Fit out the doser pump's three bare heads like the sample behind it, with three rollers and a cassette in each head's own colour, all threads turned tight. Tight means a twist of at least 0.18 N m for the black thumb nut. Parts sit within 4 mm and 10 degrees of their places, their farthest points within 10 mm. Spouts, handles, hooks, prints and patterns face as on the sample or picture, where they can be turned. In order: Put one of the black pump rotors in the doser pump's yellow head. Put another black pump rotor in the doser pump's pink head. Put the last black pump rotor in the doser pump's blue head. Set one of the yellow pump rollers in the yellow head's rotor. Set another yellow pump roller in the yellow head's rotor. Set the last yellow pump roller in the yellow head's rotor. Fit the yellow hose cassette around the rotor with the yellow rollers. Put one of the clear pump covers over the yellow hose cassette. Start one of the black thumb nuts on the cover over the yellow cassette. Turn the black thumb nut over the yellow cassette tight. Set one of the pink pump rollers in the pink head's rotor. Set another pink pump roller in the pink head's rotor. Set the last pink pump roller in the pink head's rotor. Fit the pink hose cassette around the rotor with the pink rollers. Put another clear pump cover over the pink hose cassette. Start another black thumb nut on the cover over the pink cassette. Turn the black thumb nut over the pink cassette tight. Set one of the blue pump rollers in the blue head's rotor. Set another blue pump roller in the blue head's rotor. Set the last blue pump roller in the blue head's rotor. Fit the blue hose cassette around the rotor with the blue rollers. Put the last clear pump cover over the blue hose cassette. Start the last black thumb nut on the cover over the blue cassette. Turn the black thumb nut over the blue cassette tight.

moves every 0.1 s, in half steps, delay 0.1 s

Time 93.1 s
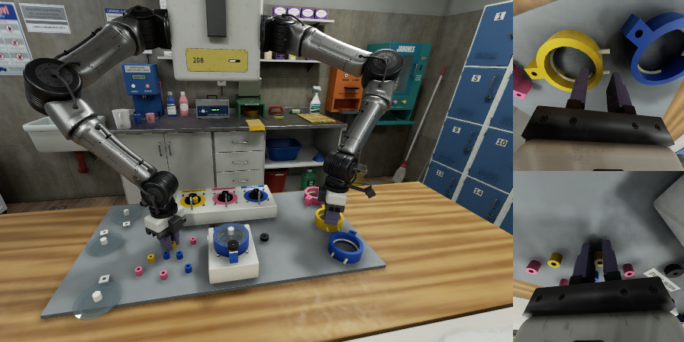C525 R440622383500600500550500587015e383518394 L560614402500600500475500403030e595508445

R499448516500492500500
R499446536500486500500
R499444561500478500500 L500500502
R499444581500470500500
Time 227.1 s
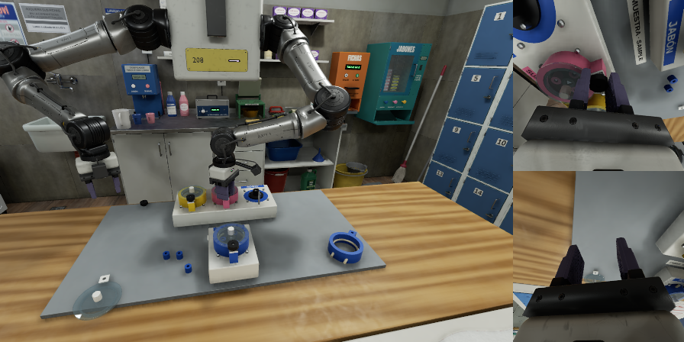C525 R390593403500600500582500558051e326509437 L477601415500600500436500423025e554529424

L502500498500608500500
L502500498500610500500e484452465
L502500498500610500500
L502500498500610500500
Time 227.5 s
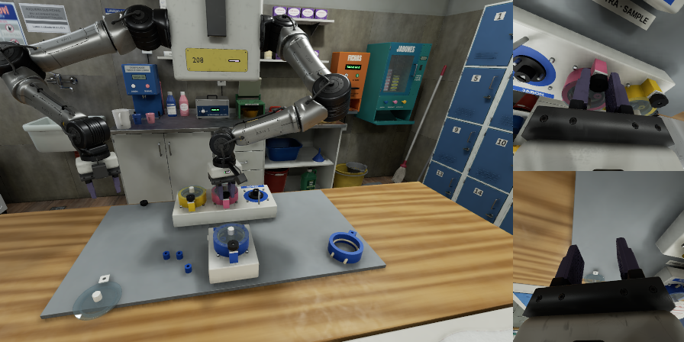C525 R390593403500600500582500558051e326509437 L477601415500600500402500481025e551520417

L500500498500610500500
L500500498500610500500
L500500500500610500500
L500500500500602500500
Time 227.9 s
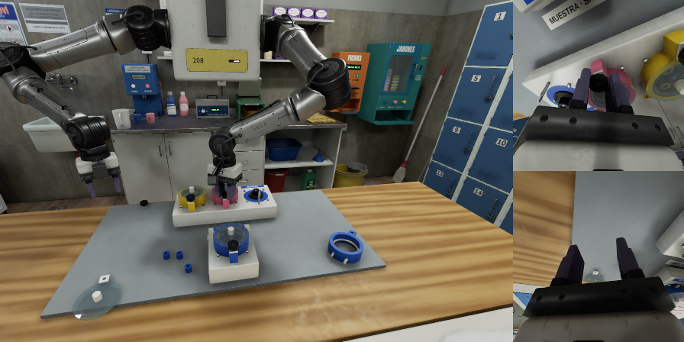C525 R390593403500600500582500558051e326509437 L477601415500600500417500556025e546512412

L500500500500566500500
L500500500500526500500
hold
hold
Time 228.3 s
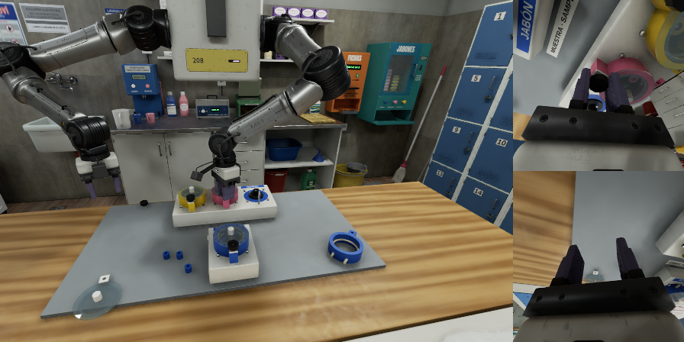C525 R390593403500600500582500558051e326509437 L477601415500600500445500583025e544508410

L500500500502500500511
hold
hold
hold
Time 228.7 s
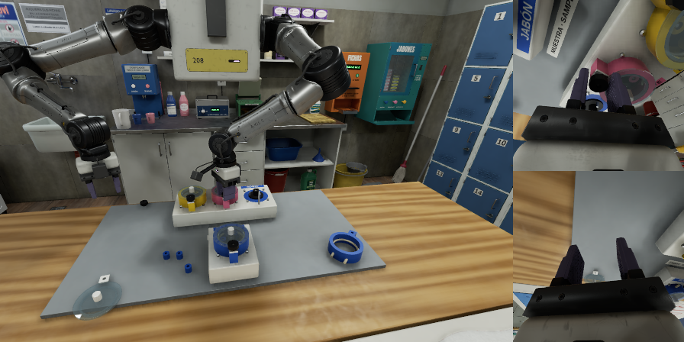C525 R390593403500600500582500558051e326509437 L477602415500600500445500584036e544508410

L498500500500492500500
L498500500500454500500
L500500500500412500500
L502500500500388500500
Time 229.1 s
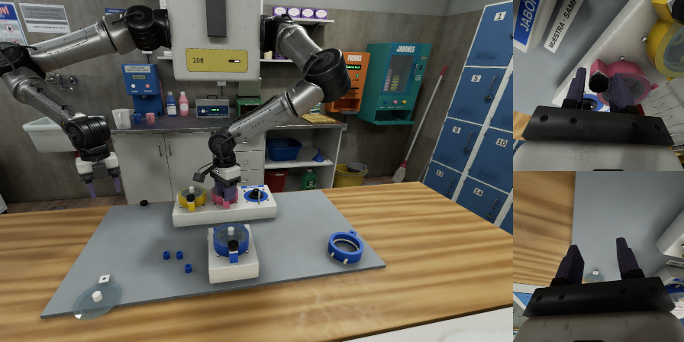C525 R390593403500600500582500558051e326509437 L477601415500600500416500554036e546512412

L500500500500384500500
L500500500500384500500
L500500500500384500500
L500500500498384500500e517542530
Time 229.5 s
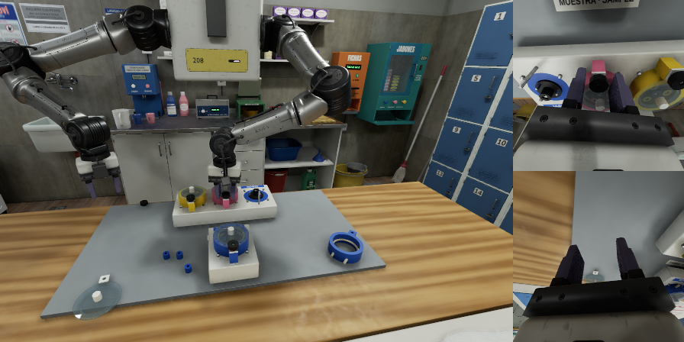C525 R390593403500600500582500558051e326509437 L477601415500600500403500474036e552522418

L500500500498384500500
L500502500500382500500
L500502502500384500500
L500500500500384500500
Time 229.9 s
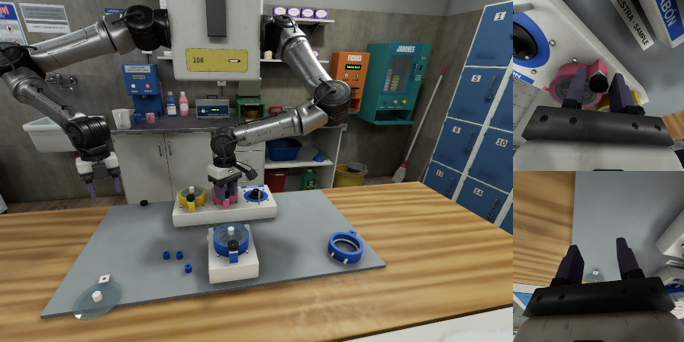C525 R390593403500600500582500558051e326509437 L477601415500600500446500416036e555531425

L498500500500384500500e504540533
L500500500500384500500
L500500500500384500500
L500502500500384500500
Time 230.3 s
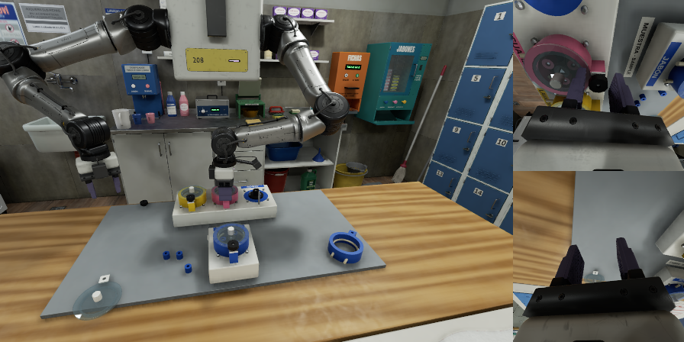C525 R390593403500600500582500558051e326509437 L477601415500600500526500403036e555540433

L500502500500384500500
L500500500500384500500
L500500502500384500500e490540543
L500500502500384500500
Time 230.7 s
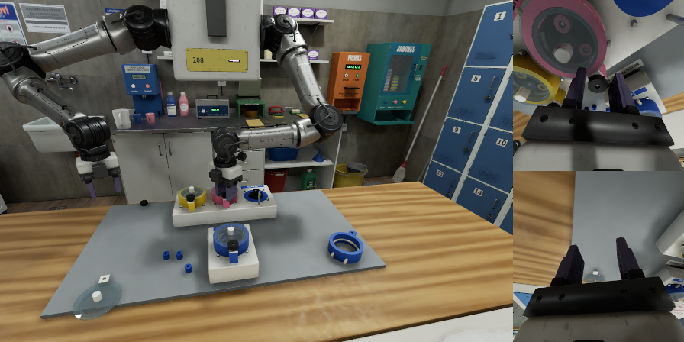C525 R390593403500600500582500558051e326509437 L477601415500600500589500454036e554549443

L498500500500384500500
L500500500500384498500
L500500500500384498500
L500500500498384500500e473538550
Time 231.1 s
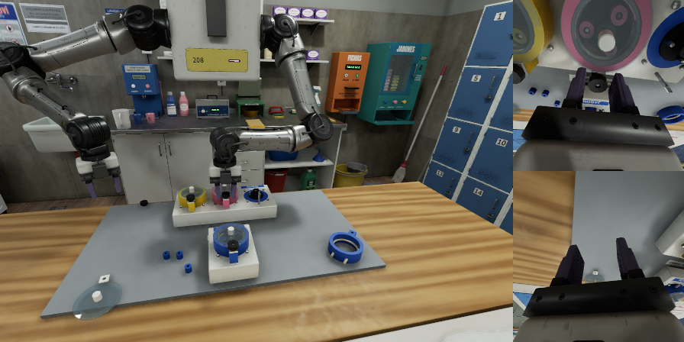C525 R390593403500600500582500558051e326509437 L477601415500600501594500535036e549558453

L500502500498384500500
L500500500500384500500
L498500500500384500500e455534555
L498500500498384500500
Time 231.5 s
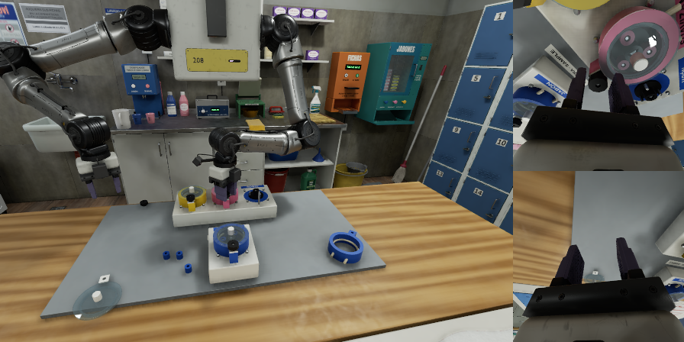C525 R390593403500600500582500558051e326509437 L477601415499600501537500593036e541566464

L500500500498390498500e452526550
L500500502500430498500
L500500500500472500500
hold
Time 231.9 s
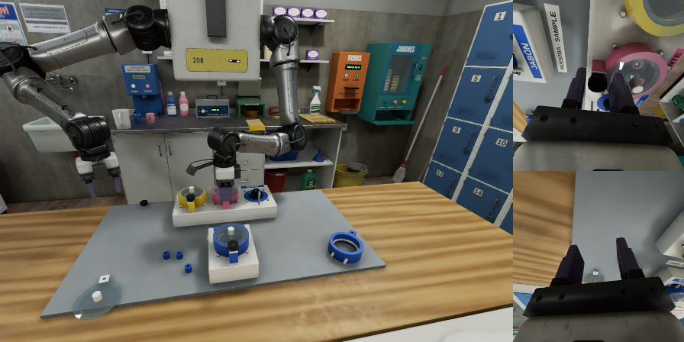C525 R390593403500600500582500558051e326509437 L477601415500600500485500599036e534569471

L502500500500502500464
hold
hold
hold
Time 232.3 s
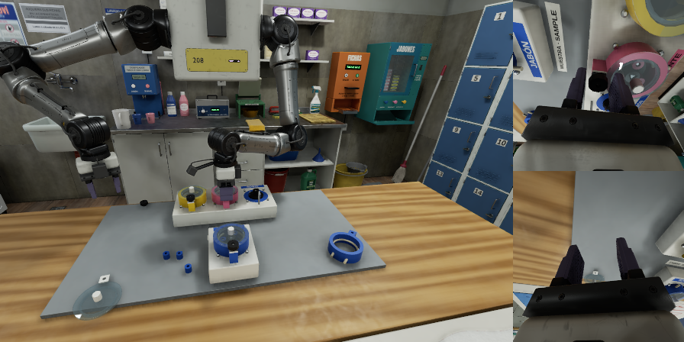C525 R390593403500600500582500558051e326509437 L477601415500600500486500599036e535569471

hold
hold
hold
hold
L500500500500506500500
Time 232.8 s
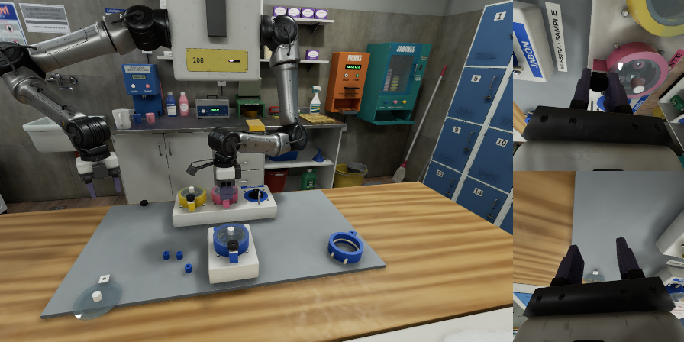C525 R390593403500600500582500558051e326509437 L477601415500600500486500599024e535569471

L498500500500544500500
L498500500500586500500
L498500500500608500500e551470446
L498500502500612500500
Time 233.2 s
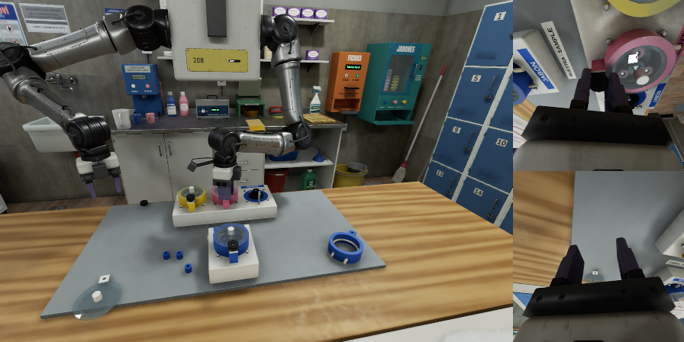C525 R390593403500600500582500558051e326509437 L477601415500600500535500594024e541566464

L500500502500614500500
L500500502500612500500e538464446
L500500502500612500500
L499500504500614500500
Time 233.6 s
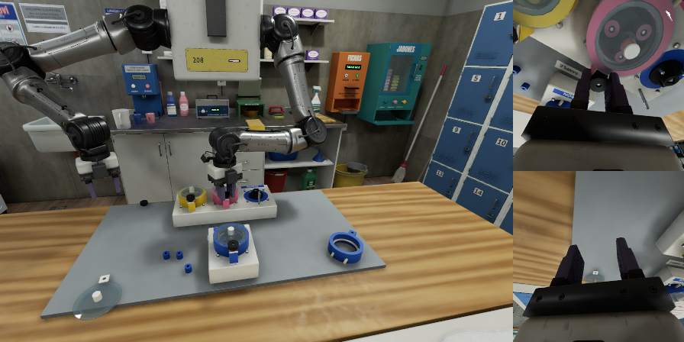C525 R390593403500600500582500558051e326509437 L477601414500600500595500530024e549558453

L499500504500614500500
L501500504500612500500e523458449
L501500504502612500500
L501500504502614500500
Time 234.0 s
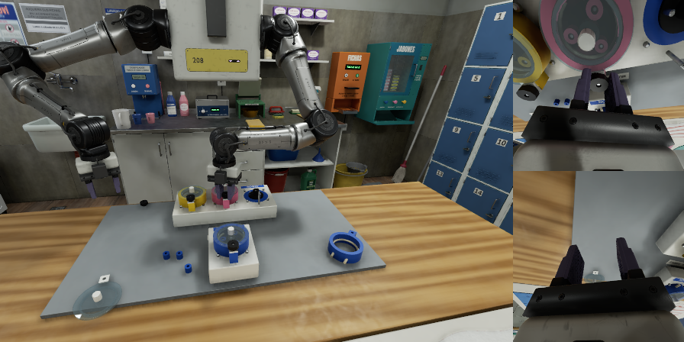C525 R390593403500600500582500558051e326509437 L476601414500600499587500451024e553550443

L501500504502612500500
L504500503502612500500
L504500503502614500500e506452456
L504500503502612500500
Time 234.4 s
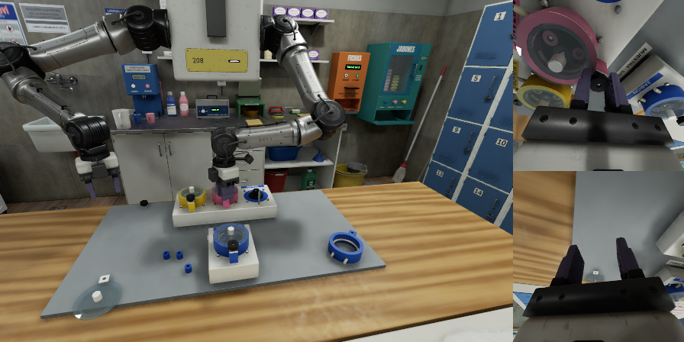C525 R390593403500600500582500558051e326509437 L476601415500600499524500403024e555541434

L504500503502612498500
L504500501502612498500
L504500501500614498500
L504500501500614498500
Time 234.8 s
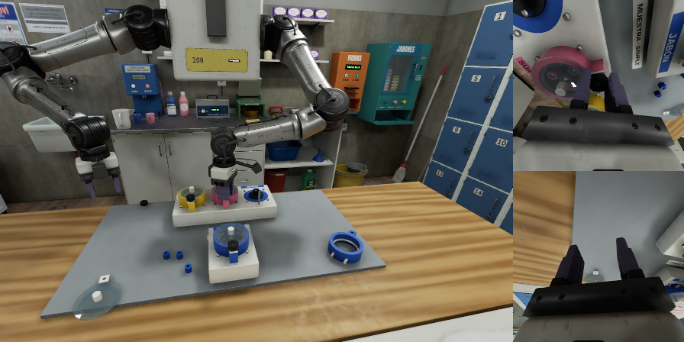C525 R390593403500600500582500558051e326509437 L476602415499600500456499410024e555532426

L504500499500612498500e487450461
L504500499500612498500
L504500499500614498500
L502500498500614498500
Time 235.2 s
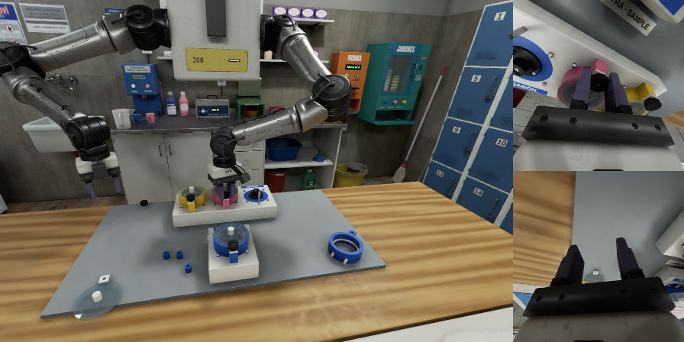C525 R390593403500600500582500558051e326509437 L477602415499600500405500470024e552522419

L502500498500612498500
L502500498500612500500
L500500498498614500500
L500500498498608500500
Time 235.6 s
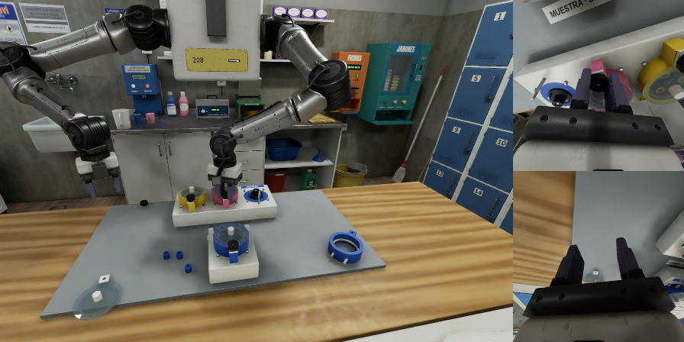C525 R390593403500600500582500558051e326509437 L477602415499600501412499547024e548514413

L500500498498570500500
L500500498498530500500
hold
hold
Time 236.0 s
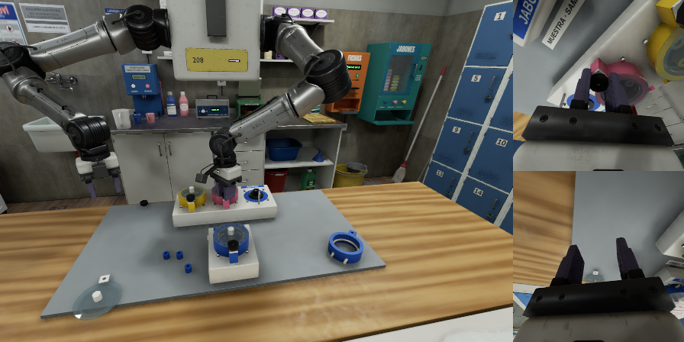C525 R390593403500600500582500558051e326509437 L477602415500600501430499571024e545510411

L500500500498504500510
hold
hold
hold
